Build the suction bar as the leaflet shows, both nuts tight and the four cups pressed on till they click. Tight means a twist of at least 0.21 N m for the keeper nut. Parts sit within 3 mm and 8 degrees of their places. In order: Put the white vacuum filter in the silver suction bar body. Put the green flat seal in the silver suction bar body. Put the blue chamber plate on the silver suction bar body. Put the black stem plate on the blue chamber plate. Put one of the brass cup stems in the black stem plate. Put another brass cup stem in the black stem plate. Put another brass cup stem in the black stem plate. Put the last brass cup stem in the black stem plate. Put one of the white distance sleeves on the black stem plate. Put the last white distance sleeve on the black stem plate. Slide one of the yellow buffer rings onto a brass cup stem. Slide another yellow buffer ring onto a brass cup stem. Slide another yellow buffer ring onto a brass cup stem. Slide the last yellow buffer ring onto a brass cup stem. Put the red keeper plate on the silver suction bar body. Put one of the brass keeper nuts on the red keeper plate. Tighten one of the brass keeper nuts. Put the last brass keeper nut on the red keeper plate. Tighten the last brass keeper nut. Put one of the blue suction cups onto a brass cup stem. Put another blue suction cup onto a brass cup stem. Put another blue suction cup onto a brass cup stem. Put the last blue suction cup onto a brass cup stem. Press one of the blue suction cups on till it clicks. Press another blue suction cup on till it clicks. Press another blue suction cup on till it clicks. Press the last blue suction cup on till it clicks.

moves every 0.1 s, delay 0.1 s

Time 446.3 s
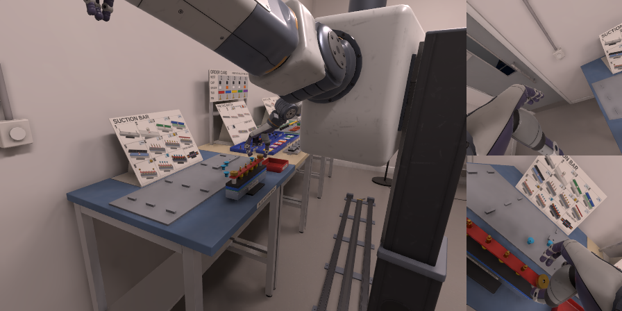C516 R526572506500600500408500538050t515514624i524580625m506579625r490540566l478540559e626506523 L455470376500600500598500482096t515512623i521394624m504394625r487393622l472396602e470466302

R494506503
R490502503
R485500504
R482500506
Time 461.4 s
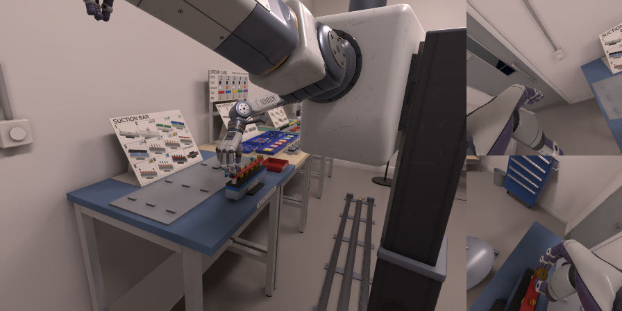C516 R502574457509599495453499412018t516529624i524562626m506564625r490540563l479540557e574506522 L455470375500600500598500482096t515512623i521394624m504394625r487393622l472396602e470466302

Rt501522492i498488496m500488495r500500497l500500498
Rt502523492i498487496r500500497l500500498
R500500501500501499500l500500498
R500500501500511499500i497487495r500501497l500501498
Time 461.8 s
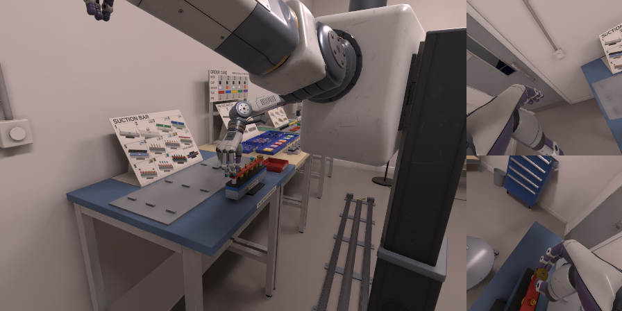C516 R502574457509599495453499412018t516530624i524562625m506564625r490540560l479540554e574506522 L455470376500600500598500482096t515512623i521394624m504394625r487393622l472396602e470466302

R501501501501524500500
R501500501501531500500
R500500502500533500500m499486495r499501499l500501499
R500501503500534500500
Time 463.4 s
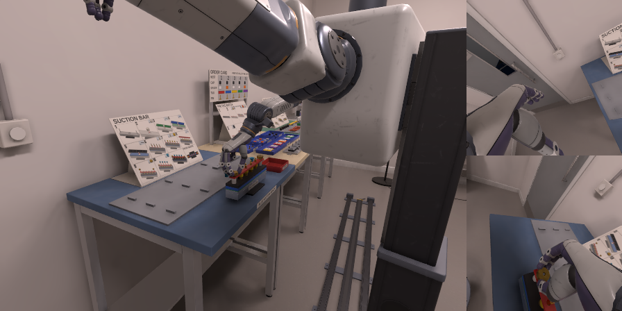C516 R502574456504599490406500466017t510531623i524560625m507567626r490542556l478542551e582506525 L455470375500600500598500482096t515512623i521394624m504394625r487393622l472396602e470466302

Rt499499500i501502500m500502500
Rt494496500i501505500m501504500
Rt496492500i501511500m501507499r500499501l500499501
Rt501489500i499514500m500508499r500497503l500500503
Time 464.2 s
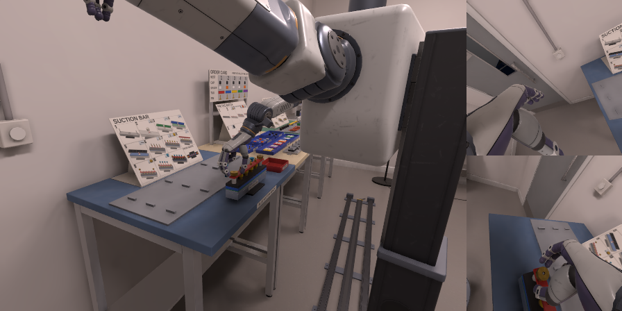C516 R502575457504599490406500466040t513520624i524576625m507575626r490540561l478540555e582506525 L455470376500600500598500482096t515512623i521394624m504394625r487393622l472396602e470466302

Rr500500502l500500502
Rr500500502l500500502
Rr500500502
R500499500
R500490500r500500502
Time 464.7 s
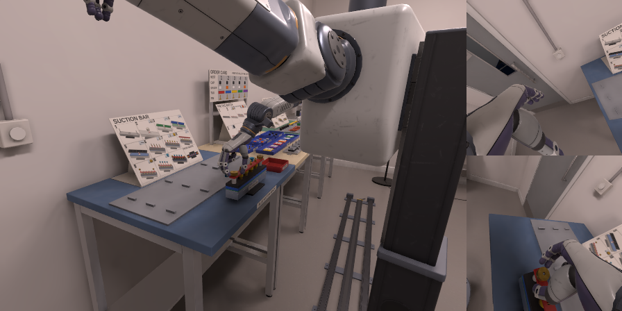C516 R502575457504599490406500466038t514520625i524574625m507574625r490540565l479539560e582506525 L455470376500600500598500482096t515512623i521394624m504394625r487393622l472396602e470466302

R500478501
R498471509500503500500
R497472520501506500500
R495489533502510501500
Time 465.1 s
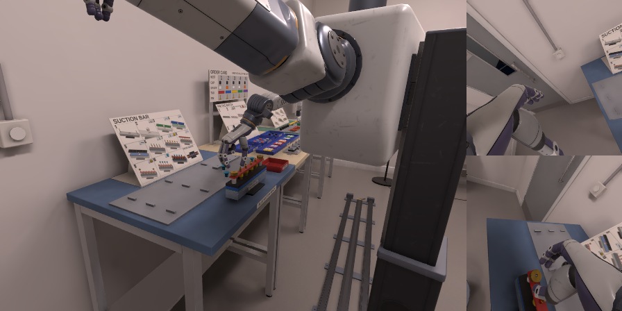C516 R502566459504599490405500469038t514520625i524574625m507574625r490540566l479539560e583502526 L455470376500600500598500482096t515512623i521394624m504394625r487393622l472396602e470466302

R494509545503513501500e518499503
R493524552503516500500
R492527554503516501500
R492527552503516501500
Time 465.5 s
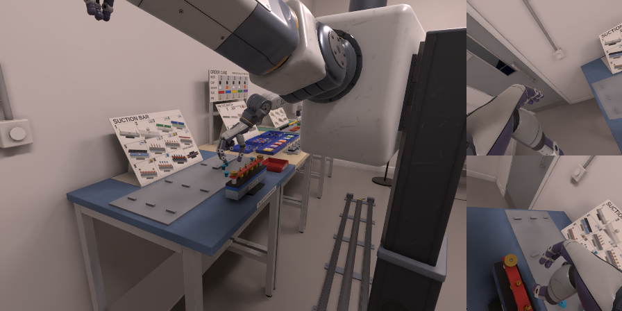C516 R499570477501600493401500487038t514520625i524574625m507574625r490540566l479539560e590501527 L455469376500600500598500482096t515512623i521394624m504394625r487393622l472396602e470466302

R493527552503516501500
R493526551504516501500
R493526550504516501500e501512498
R494524541503512501500e499510498
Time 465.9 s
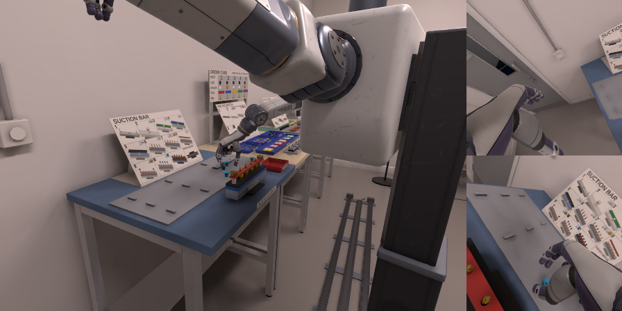C516 R495580498499600497400499509038t514520625i524574625m507574625r490540566l479539560e594506527 L455469376500600500598500482096t515512623i521394624m504394625r487393622l472396602e470466302

R495521529502509501500e498509498
R497514516
hold
hold
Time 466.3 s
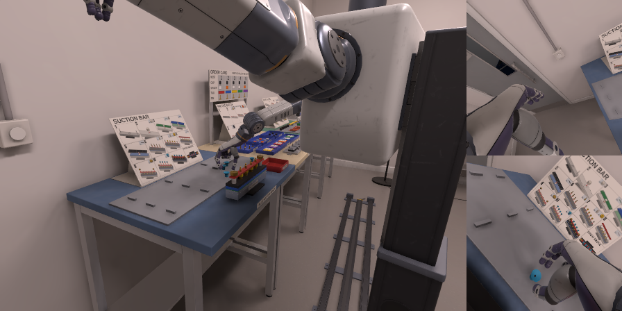C516 R493588508498600500402498520038t514520625i524574625m507574625r490540566l479539560e593510526 L455470376500600500598500482096t515512623i521394624m504394625r487393622l472396602e470466302

hold
hold
R500505499501500500500
R499510498
R499513498
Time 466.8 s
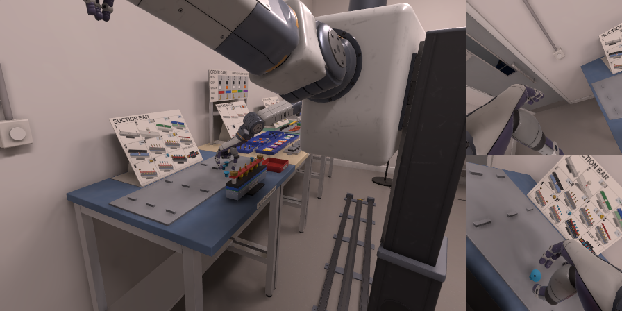C516 R493588508498600500402498520038t514520625i524574625m507574625r490540566l479539560e593510526 L455470376500600500598500482096t515512623i521394624m504394625r487393622l472396602e470466302

R499512499
R500508500
hold
hold
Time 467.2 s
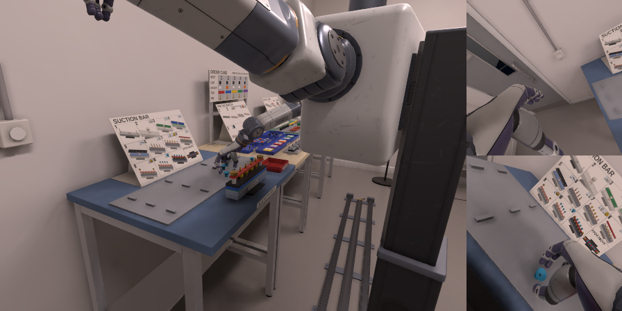C516 R493593508498600501402498520038t514520625i524574625m507574625r490540566l479539560e592513525 L455470376500600500598500482096t515512623i521394624m504394625r487393622l472396602e470466302

Rt501506500i500496500m500495500
R500500500
Rt500506500i500496500m500494500
Rt500505500i500496500m500494500
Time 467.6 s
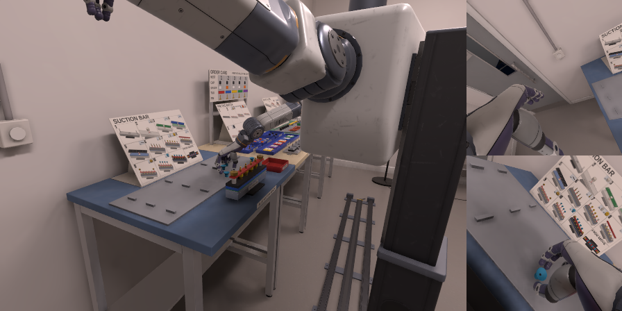C516 R493593508498600501402498520029t515525625i524570625m507570626r490540566l479539560e592513525 L455470376500600500598500482096t515512623i521394624m504394625r487393622l472396602e470466302

Rt500505500i500496500m500494500
Rt500505500i500496500m500494500
Rt500500499i500496500m500499499
Ri500496500
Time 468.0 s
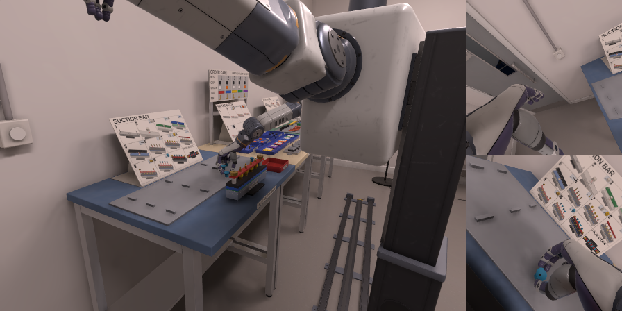C516 R493593508498600501402498520021t515529625i524565625m507564626r490540566l479539560e592513525 L455469376500600500598500482096t515512623i521394624m504394625r487393622l472396602e470466302

Ri500495500
Rt500501500i500500499
Rt500506499i500500499m499498499r500501498l500500499
Rm499498500r500500497l500500497
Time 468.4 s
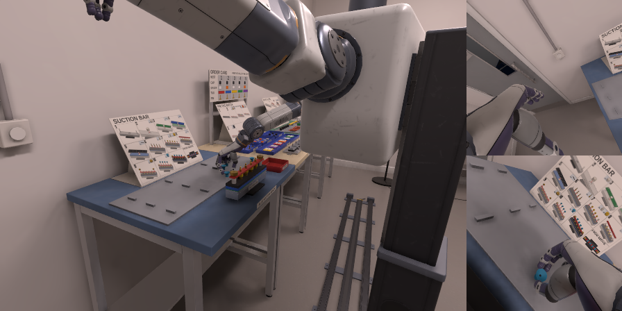C516 R493593508498600501402498520021t515527624i524563625m507564625r490540566l479539560e592513525 L455470376500600500598500482096t515512623i521394624m504394625r487393622l472396602e470466302

Rt500504499i500499500
Rr500500497l501500497
Rm500497499l500501498
hold
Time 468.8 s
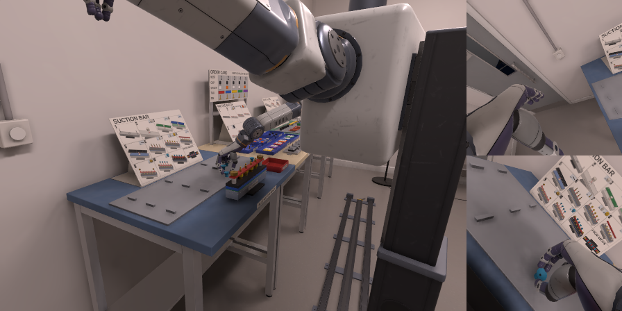C516 R493593508498600501402498520019t515529624i524564625m506564625r491540563l479539556e592513525 L455470376500600500598500482096t515512623i521394624m504394625r487393622l472396602e470466302

Rr499501498
hold
R500494500
R500485500
R501473496500501500500
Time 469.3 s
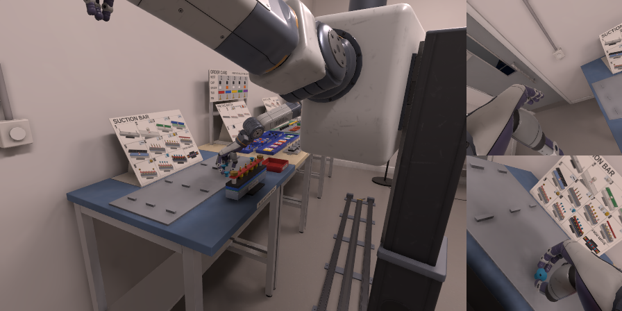C516 R493592508498600501402498520019t515529624i524563625m506564625r490541561l478540555e592513525 L455470376500600500598500482096t515512623i521394624m504394625r487393622l472396602e470466302

R504465487500502500500
R508464476500505500500e505487503
R511469465500507500500
R513475458500509499500
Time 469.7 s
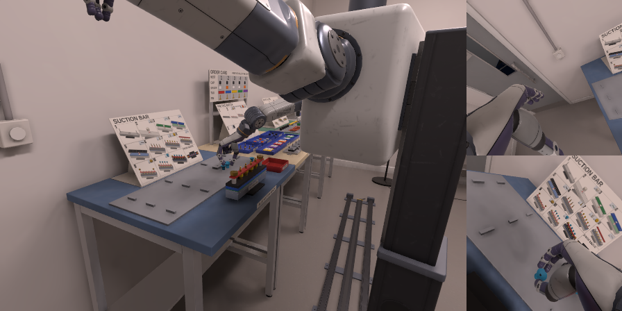C516 R495580503497600501403497523019t515529624i524563625m506564625r490541561l478540555e594508526 L455470376500600500598500482096t515512623i521394624m504394625r487393622l472396602e470466302

R514477456500509499500
R514477456500509500500
R514478456500509500500e480499498
R514478456500509499500
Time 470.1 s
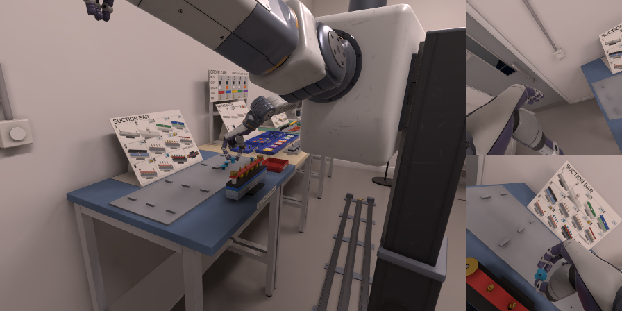C516 R501570486498600501406497535019t515529624i524563625m506564625r490541561l478540555e592509526 L455470376500600500598500482096t515512623i521394624m504394625r487393622l472396602e470466302

R514479457500509499500
R511488464500507499500
R507505476500505499500
R503513489
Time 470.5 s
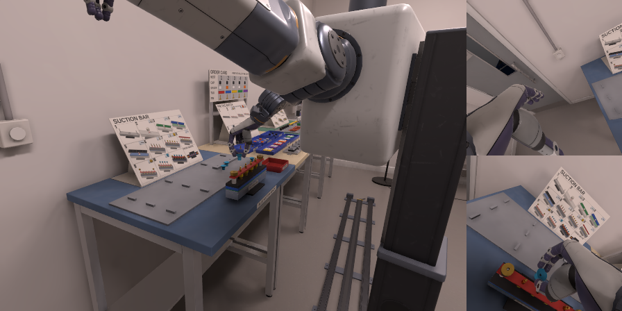C516 R507562470498600502411497546019t515529624i524563625m506564625r490541561l478540555e581509524 L455470376500600500598500482096t515512623i521394624m504394625r487393622l472396602e470466302

hold
hold
hold
hold
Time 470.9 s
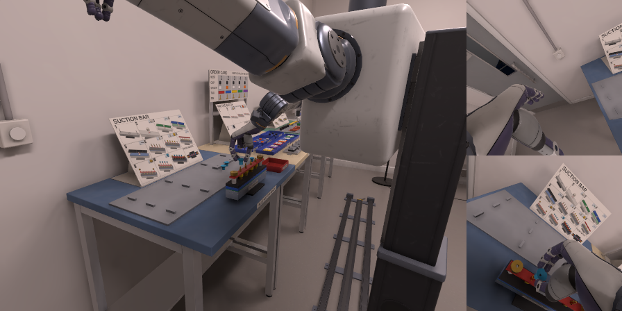C516 R508565467498600502412498548019t515529624i524563625m506564625r490541561l478540555e579512523 L455469376500600500598500482096t515512623i521394624m504394625r487393622l472396602e470466302

R499503500502500501500
R499506501503499502500
R500507500
R500506500501500501500
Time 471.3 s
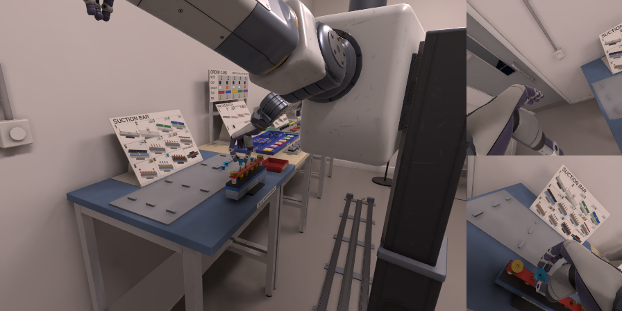C516 R507566467497600504412496547020t515529624i524563625m506564625r490541561l478540555e578513522 L455470376500600500598500482096t515512623i521394624m504394625r487393622l472396602e470466302

R500506500
R500505500e499500500
R500503500
hold
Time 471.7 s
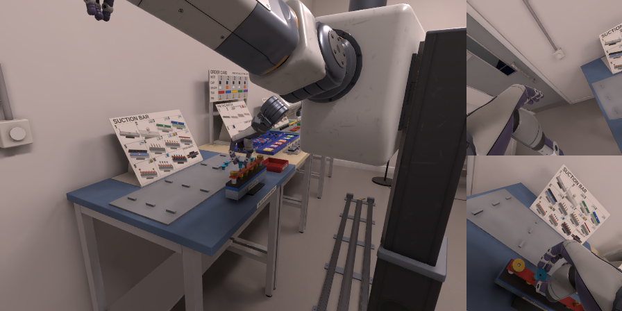C516 R507569467496600505412495547020t515529624i524563625m506564625r490541561l478540555e578514522 L455470376500600500598500482096t515512623i521394624m504394625r487393622l472396602e470466302

hold
Rt500502500m500498500
Rt500501500m500499500
Rt500499500i500501500m500501500
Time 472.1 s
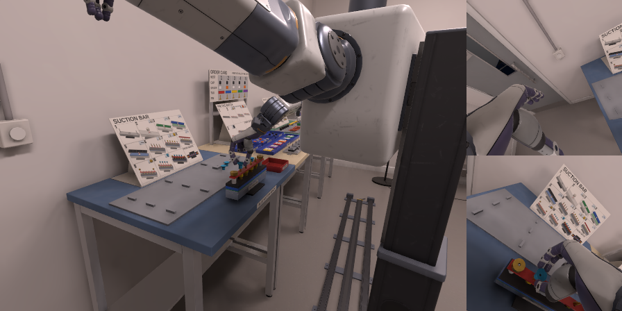C516 R507569467496600505412495547020t515528624i524563625m506564625r490541561l478540555e578514522 L455469376500600500598500482096t515512623i521394624m504394625r487393622l472396602e470466302

Rt500497500i500504500m500503500
Rt500495500i500506500m500505500
Rt500495500i500506500m500507500r500500502l500500502
Ri500505500r500499503l501499503
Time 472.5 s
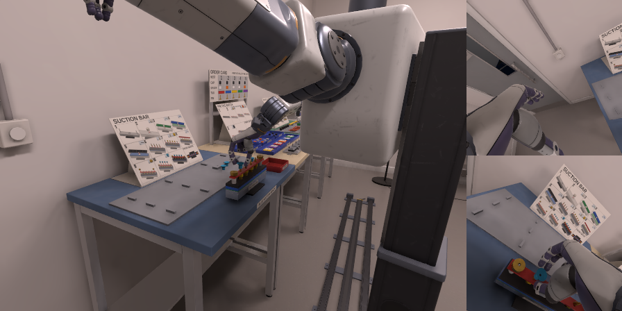C516 R507569467496600505412495547028t515524624i524568625m506568625r490541561l478540555e578514522 L455470376500600500598500482096t515512623i521394624m504394625r487393622l472396602e470466302

Rr500499504
Rl501499502
Rr500500502
Rl500500501
Rr500500501
hold
